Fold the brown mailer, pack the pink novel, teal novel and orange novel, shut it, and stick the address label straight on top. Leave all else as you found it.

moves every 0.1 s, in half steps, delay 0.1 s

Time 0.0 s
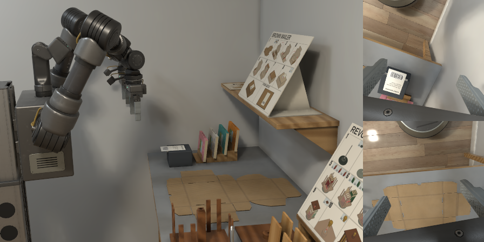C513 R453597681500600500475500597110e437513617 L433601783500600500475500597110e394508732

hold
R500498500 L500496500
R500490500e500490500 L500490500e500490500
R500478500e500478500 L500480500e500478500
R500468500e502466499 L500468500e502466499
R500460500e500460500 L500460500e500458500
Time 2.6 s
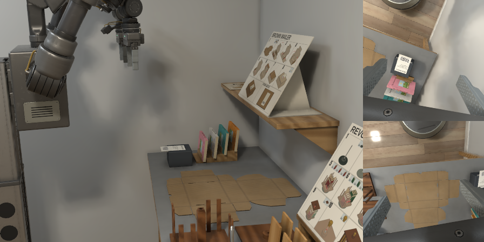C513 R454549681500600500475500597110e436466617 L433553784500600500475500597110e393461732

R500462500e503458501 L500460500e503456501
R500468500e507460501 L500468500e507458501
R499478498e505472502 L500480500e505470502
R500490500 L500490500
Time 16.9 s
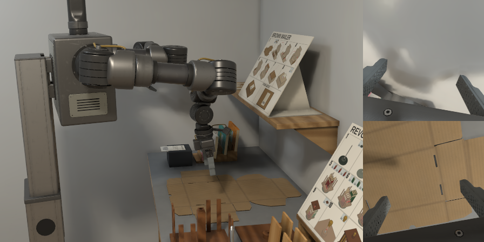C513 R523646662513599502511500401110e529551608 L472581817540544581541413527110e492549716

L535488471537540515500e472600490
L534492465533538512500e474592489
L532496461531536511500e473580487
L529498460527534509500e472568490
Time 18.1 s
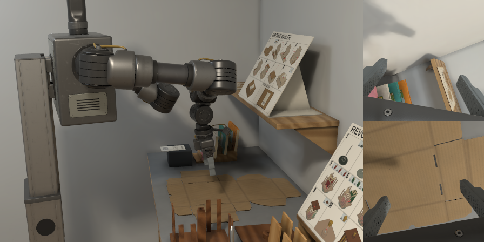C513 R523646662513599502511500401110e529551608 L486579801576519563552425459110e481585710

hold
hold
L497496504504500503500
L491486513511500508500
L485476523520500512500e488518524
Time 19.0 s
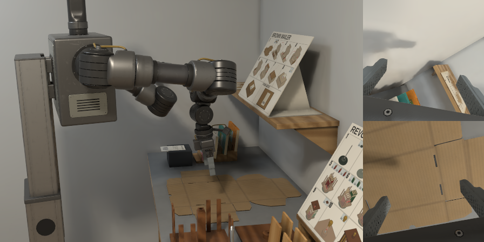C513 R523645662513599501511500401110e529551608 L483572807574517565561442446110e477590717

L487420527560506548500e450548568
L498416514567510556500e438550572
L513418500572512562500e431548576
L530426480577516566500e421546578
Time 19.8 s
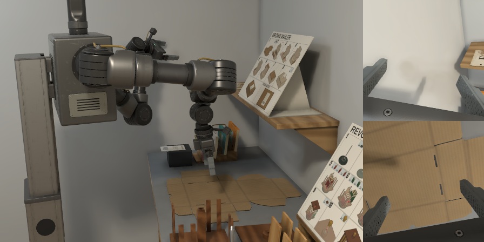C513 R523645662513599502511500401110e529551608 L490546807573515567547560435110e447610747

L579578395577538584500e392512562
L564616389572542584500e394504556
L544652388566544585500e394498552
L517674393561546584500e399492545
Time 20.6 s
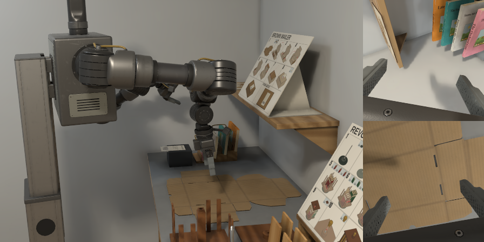C513 R523646662513599502511500401110e529551608 L502601767571550549433569527110e400606774

L410650447525538557500e435476522
L410626461521532550500e446478518
L417600470516526541500e457480513
L434572480509518531500e467484510
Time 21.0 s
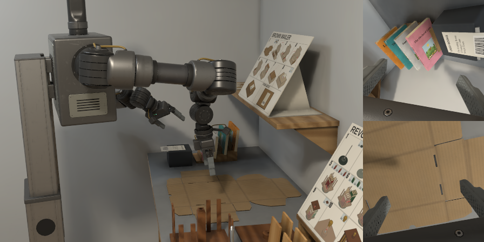C513 R523645662513599501511500401110e529551608 L487626758562566544423537552110e391602778

L458544488506510520500e478490505
L478522493503506510500
L492508497
hold
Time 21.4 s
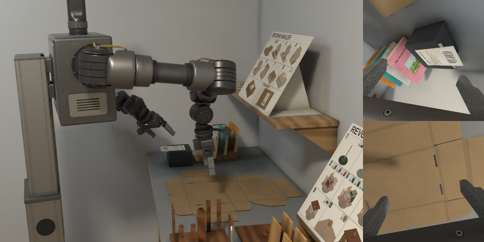C513 R523645662513599502511500401110e529551608 L477637755555572542424522562110e386599780

hold
hold
L501500497
L508502489499504498500
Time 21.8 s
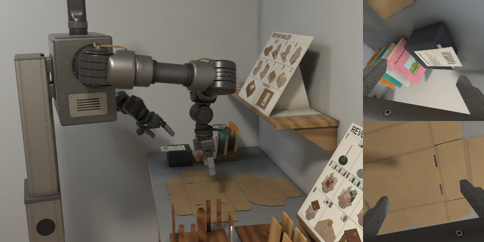C513 R523645662513599501511500401110e529551608 L477637755555573542424522562110e386599780

L520502474497512499500
L533504454497520499500e526510494
L542504433496530497500e540510495
L555502414495540496500e555510497
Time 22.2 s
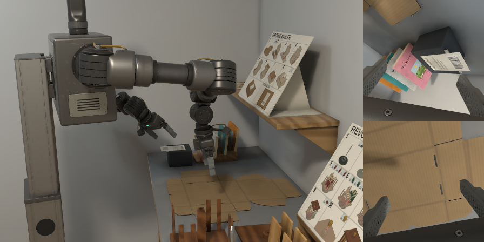C513 R523645662513599501511500401110e529551608 L480638750558573537429523567110e389601778

L560502393495548496500e563514491
L562500374497556495500e574510487
L558496358497564495500e586506488
L550494347500572496500e597500488
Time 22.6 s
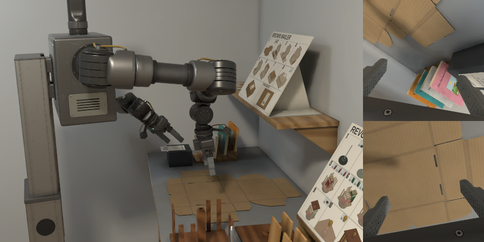C513 R523646662513599501511500401110e529551608 L492638730568571515454526585110e401603777

L536494342504578495500e605488487
L521494339507582496500e614478487
L504496345512586496500e618468485
L485502361515586499500e619456482
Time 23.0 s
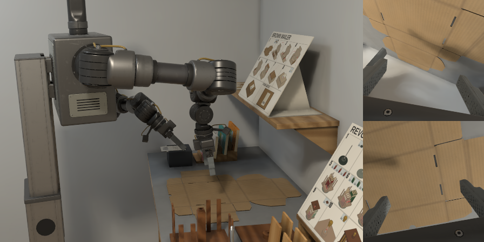C513 R523645662513599501511500401110e529551608 L500636699569569480504524597110e422602774

L469510381521586501500e619444482
L456518406526586502500e617432478
L450526438531582504500e610424478
L449530470533576508500e600418476
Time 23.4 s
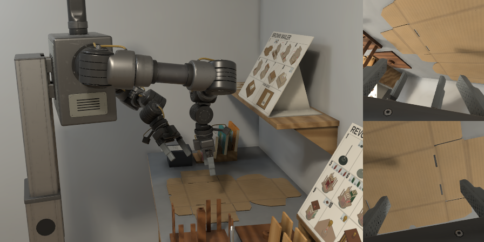C513 R523645662513599501511500401110e529551608 L495638674550574454559511580110e446592769

L449534501537570510500e593414475
L456532527539564511500e581414474
L465528545539554511500e571414473
L473520557537546510500e557420475
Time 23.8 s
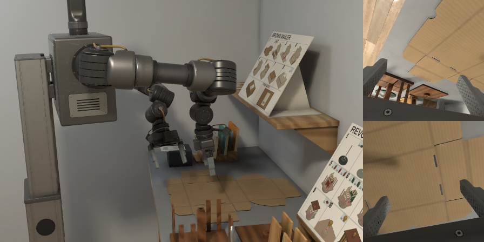C513 R523646662513599501511500401110e529551608 L486644672522587456590499544110e464576765

L480516562535538511500e548428475
L486510561531530509500e538438478
L493504553524520508500e528448481
L496500540519514506500
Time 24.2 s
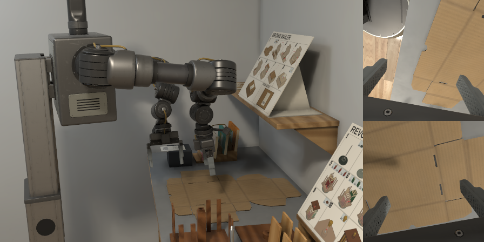C513 R523646662513599501511500401110e529551608 L481648685505597476599498516110e475560760

L498500526512508505500
hold
L499500503
hold
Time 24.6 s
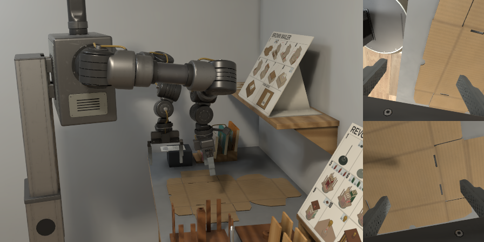C513 R523645662513599502511500401110e529551608 L481648690502598482599500511110e476557759

hold
R511512490 L499504498502500499496
R524524481501500502500 L497508499502500499486
R541542470502500504500 L497512499503500501500
R552552462505500504500 L497516499503500501491
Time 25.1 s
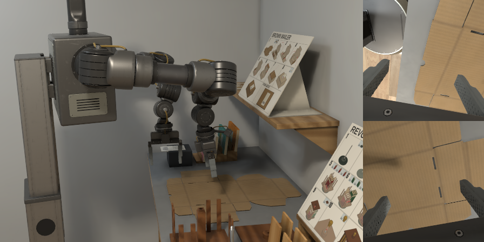C513 R526649660513599502511500401110e529554604 L480649690502599483599500511096e476558758

R558558459505500504500 L498518496504500500500
R558558459505498504500 L498518496504500500491
R558558459505498504500 L496516497
R555562463505500504500 L496518500503500501490
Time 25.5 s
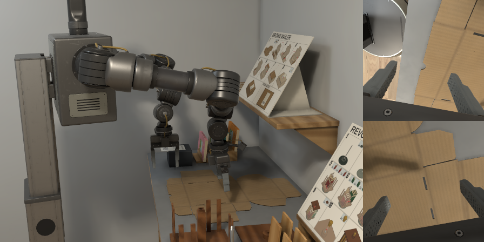C513 R536659653509599504511503401110e529559597 L480652689502599486599500511078e477560756

R547570478 L496518500504500500500
R536576495501500502500 L497518499504500500491
R519552506 L497518499504500500500
R506522512 L496518500504500500491
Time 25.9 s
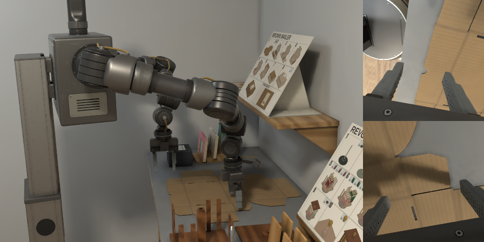C513 R546673647507600506511505401110e527567596 L479656689501599488599500511059e478563753

R498502519 L495518498
R493500526 L495516498503500501491
R495500525 L497516499504500500500
R497498520 L497518499504500500491
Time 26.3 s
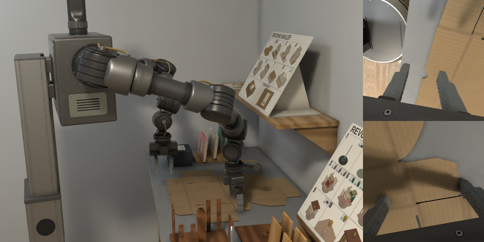C513 R546676651507600506512505401110e526570600 L479659689501600491599500511041e478565751

R490482512 L497518499504500500500
R479468508 L496518497504500500491
R455474525497500495500 L495518498e504506487
R431490549495500491500 L495518498503500501491e504506487
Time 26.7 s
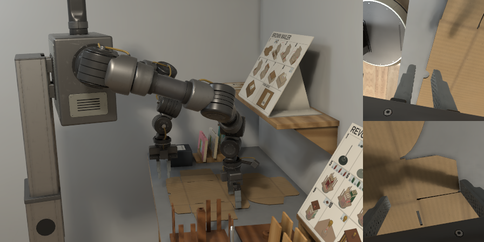C513 R544673654507600506512505401110e526568601 L478663689501600494599500511023e479568748

R417502567495500489500 L498516501504500500500e503510487
R423506564494500492500 L496518502504500500493e500516487
R448516542495500494500 L497518499e500512487
R479522515 L496520497503500501495
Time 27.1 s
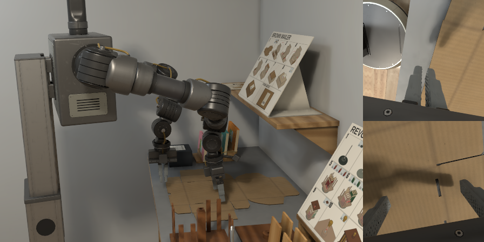C513 R528672666513599502512500401110e521571614 L477667689501600497599500511004e479571745

R497524499 L500524496503500501500
R500522496 L503528496
R496520497 L504526500502500499500
R497524495 L504522503
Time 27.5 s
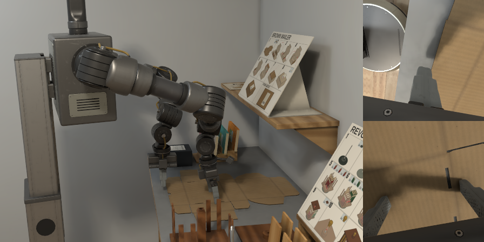C513 R527676667514599502512500401109e520573615 L477672688500600498599500511000e479573743

hold
hold
hold
hold
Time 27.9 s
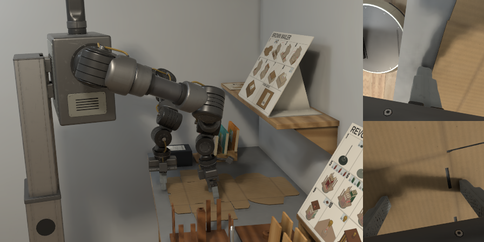C513 R527676667515599502512500401109e520573615 L477674688501600499599499511000e478575743

hold
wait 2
L505502502
hold
hold
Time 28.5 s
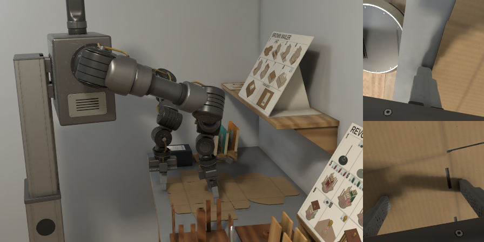C513 R527676667515599502512500401109e520573615 L478674688501600499599499511000e478575743

hold
L504506498
L505512497
L505514497
L506510499
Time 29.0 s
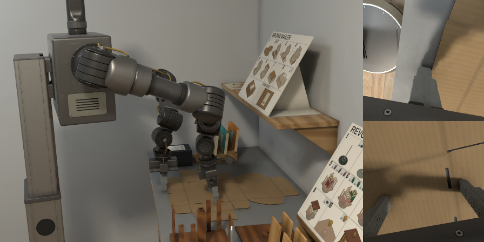C513 R527676667515599502512500401109e520573615 L478676688501600499599499511000e478576743

L510506502
L513502503
L514500502
L516500501
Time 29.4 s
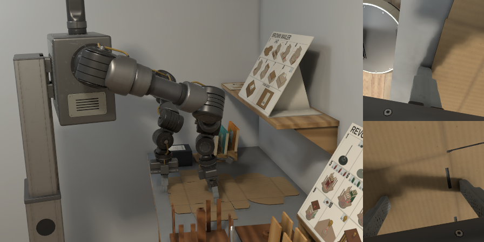C513 R527676667515599502512500401109e520573615 L479677688500600498599500511000e478576742

hold
L516498501
L514496502496500497500
L514492502494500496500
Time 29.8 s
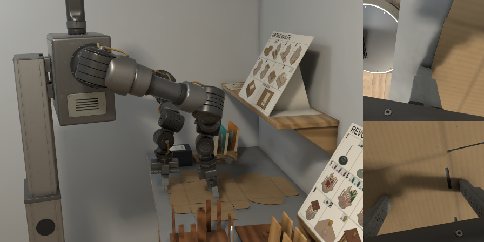C513 R527676667515599502512500401109e520573615 L479677688499600498599501511000e478576742

R495524496499500503500 L514490502490498494500
L516488501487498491500
L516482501484498486500
L516478501484498481500
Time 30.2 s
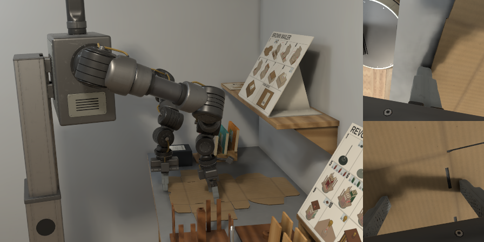C513 R527676667515599502511500401109e520573615 L479675688501600492599500511000e476576747

L518476500485498479500
L521474501486498478500
L525472501489498479500
L528472502494498479500
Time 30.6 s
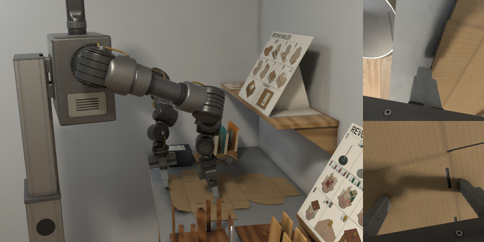C513 R527676667515599502511500401109e520573615 L480670688515597481598487512000e469575759

L535470502497498481500e496484518
L542470503499498485500e506478508
L549472504502498490500
L556478505504500495500
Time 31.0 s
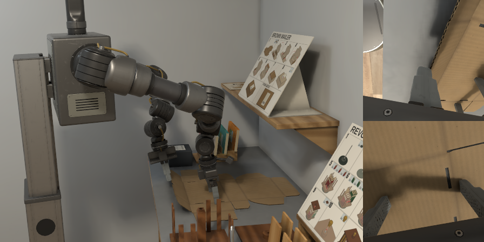C513 R527676667516599502511500401109e520573615 L484665689524595479597478513000e468573761

L564482506508500498500
L569490507508498498500
L568500506506498499500
L567508508505498502500
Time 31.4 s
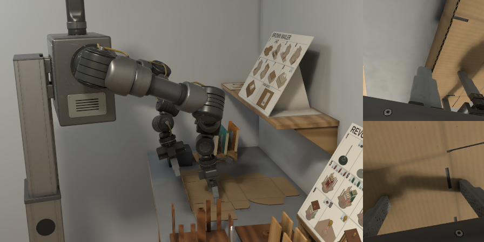C513 R527676667515599502511500401109e520573615 L494661690526595484596476513000e473567758

L565512509505500506500
L561510509503500510500e521484471
L549506509502500513500e520482474
L537500506501500515522
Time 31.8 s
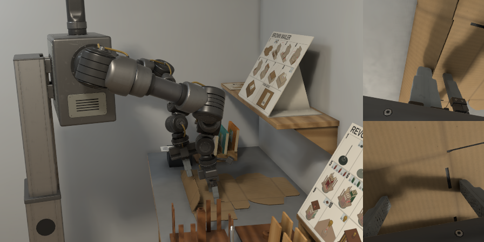C513 R527676667515599502511500401109e520573615 L505663691521597486597481512000e477566753

R495524496 L522500507502502517500
L512502510505500515540
L505506515509500513528
L506506517508500512536
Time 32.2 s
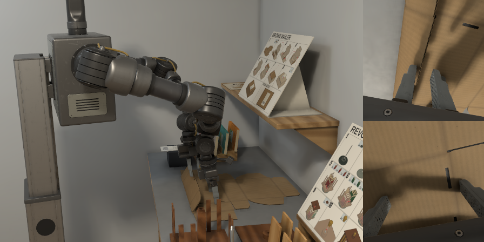C513 R527676667515599502511500401109e520573615 L510662692510599488599491512030e480563748

L507510519509500509500
L507510519511500508530
L507512519510500506500
L507512519510500506529
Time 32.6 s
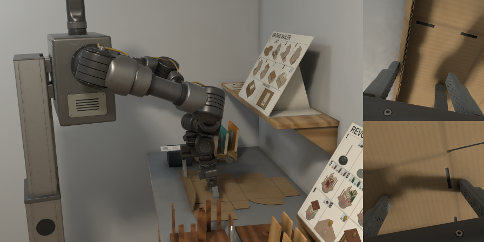C513 R527676667515599502511500401109e520573615 L510664695503600494599498511081e482562744

L506516517509500504500
L505520515506502504500
L505532509504502503500
L504544503
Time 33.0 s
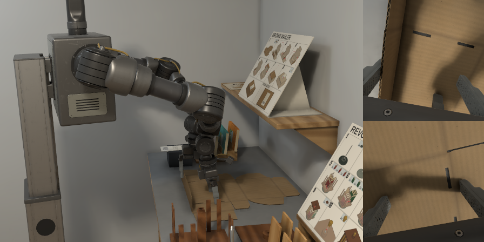C513 R527676667515599502511500401109e520573615 L511667699499600500599501511110e483564740

L503550501
L504548503
L501538502
L498528501
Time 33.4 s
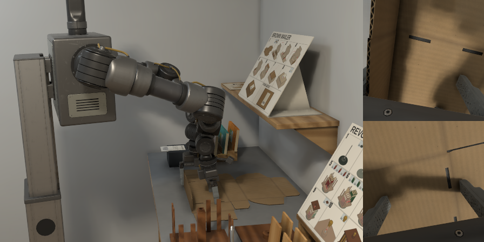C513 R527676667515599502511500401109e520573615 L511675699498600500599502511110e483569738

L498522501
hold
hold
hold
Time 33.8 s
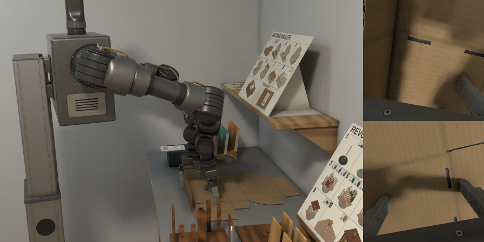C513 R527676667516599502511500401109e520573615 L511676699502600500599498511110e482570738

R496504493 L496520502
R495480489499498503484
R490448480
R485422472501500502462e531446464
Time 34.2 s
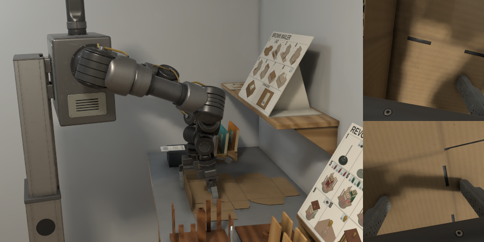C513 R526673665515599502512500401098e522571612 L511677699502600500599498511109e482570739

R474422462e529446460
R466430455499502503460
R454440454
R442450458498500501466e514454488
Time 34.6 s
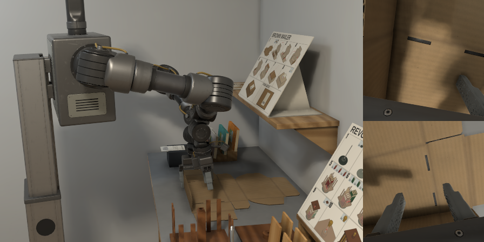C513 R520659658515599502511501401053e527563606 L511677699502600500599498511109e482570739

R424468465e505460515
R409486472498500501480e497466542
R401502478e488488556
R405520481499500503495
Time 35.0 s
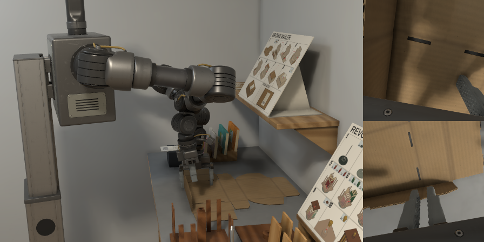C513 R505652651515599502511501401006e528555607 L511677699502600500599498511109e482570739

R436554490
R470586495
R495604498
R509600495
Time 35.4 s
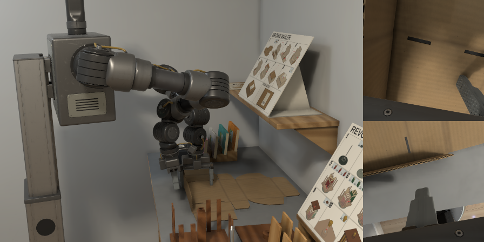C513 R491661648514599502511500401000e524564614 L511677699502600500599498511109e482570739

R520568483500500500500
R532530470e510506459
R546504467
R556502474
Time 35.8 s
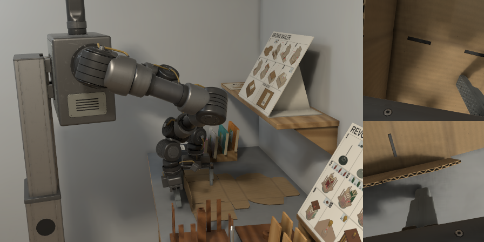C513 R494675645514599501511500401000e523574608 L511677699502600500599498511109e482570739

R558502486501500506500
R555504499502500513500
R553502511504500516500
R552502523504500516500
